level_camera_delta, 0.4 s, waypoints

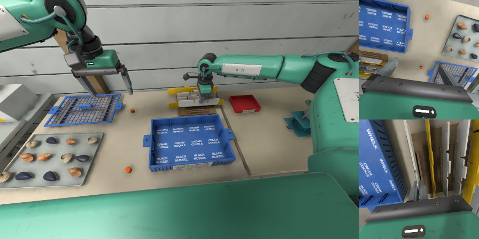R 121 467 499, 0 100 -2, -9 2 100, 4. L -225 257 318, 0 100 0, -100 0 -9, 110. Base. Camera 572, 0 79 61, 100 0 0

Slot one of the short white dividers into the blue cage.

R460463442501545499496 L500500500 B500500500
